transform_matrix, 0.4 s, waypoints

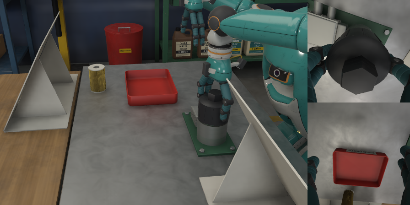R 404 -173 201, 0 0 -100, 0 100 0, 126, tips 0 -75 146, 12 74 147, -12 74 147. L 469 167 107, 1 0 -100, -8 100 0, 76, tips 0 47 145, 12 -45 146, -12 -46 146. Base. Camera 854 885 556, -25 -84 -48, -96 29 0
right matrix: -1.000 0.001 0.001 0.404 0.001 1.000 0.000 -0.173 -0.001 0.000 -1.000 0.201; gripper: 0.126; thumb: 0.000 -0.075 0.146; index: 0.012 0.074 0.147; middle: -0.012 0.074 0.147
left matrix: -0.996 -0.084 0.006 0.469 -0.084 0.996 0.002 0.167 -0.006 0.001 -1.000 0.107; gripper: 0.076; thumb: 0.000 0.047 0.145; index: 0.012 -0.045 0.146; middle: -0.012 -0.046 0.146
base: 0.000 0.000 0.000

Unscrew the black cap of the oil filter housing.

right matrix: -1.000 0.002 0.000 0.404 0.002 1.000 0.001 -0.173 0.000 0.001 -1.000 0.201
left matrix: -0.997 0.074 0.006 0.470 0.074 0.997 0.013 0.167 -0.005 0.014 -1.000 0.109; gripper: 0.085; thumb: 0.000 0.053 0.145; index: 0.012 -0.051 0.147; middle: -0.012 -0.052 0.147
